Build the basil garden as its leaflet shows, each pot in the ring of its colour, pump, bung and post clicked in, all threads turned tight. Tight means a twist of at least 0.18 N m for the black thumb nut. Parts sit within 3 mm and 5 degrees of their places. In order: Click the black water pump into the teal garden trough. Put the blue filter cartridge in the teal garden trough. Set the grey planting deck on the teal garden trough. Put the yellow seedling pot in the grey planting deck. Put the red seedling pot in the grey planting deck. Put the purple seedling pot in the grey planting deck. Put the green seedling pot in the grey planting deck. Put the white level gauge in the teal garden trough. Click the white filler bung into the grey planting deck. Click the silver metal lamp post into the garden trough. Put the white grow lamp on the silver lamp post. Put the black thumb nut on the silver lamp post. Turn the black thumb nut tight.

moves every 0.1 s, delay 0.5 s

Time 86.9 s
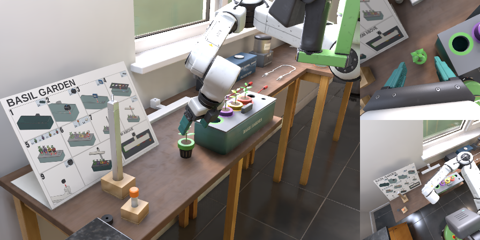C526 R513627486471587541582500558072e555546535

R499506504
R497513508
R495517509
R495517508
R495516508
R495516508
R495515507
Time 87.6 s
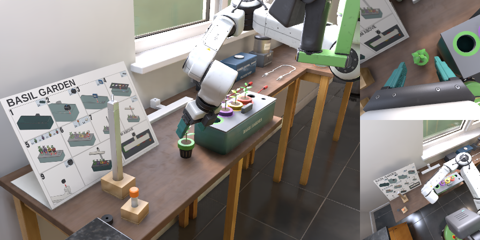C526 R512630487471587541582500558072e555548535

R496513506
R497507504
R499502501
hold
R501500500500500500469
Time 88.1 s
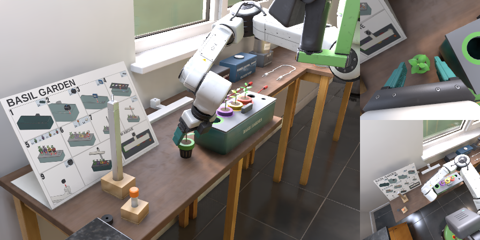C526 R508640492471587541582500558072e556555537

hold
R500499500
hold
hold
hold
hold
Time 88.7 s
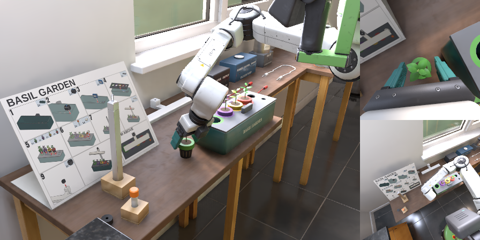C526 R508642493471587541582500558072e556556537

hold
R501489500
R501478501500501500500
R503470503500505500500
R506467505500509500500e505478500
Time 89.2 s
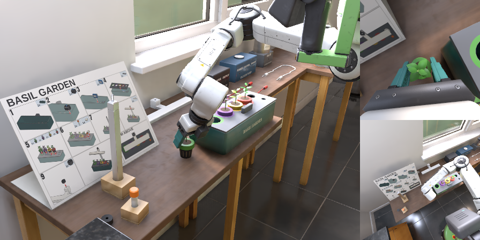C526 R508642493471587541582500558052e556556537

R509464507500513500500
R512463509500516500500
R513466511500518500500
R515469513500518500500
R520474518500518500500
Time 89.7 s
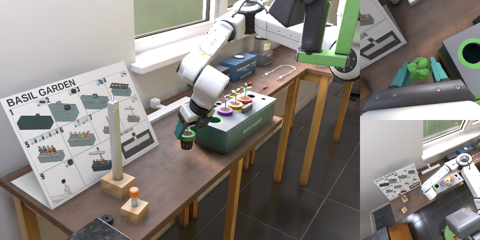C526 R509631494474587543585500552052e558548538

R526478522500518500500
R529485525500518499500
R530492525500518499500
R527501522500516500500
R522508518501512500500
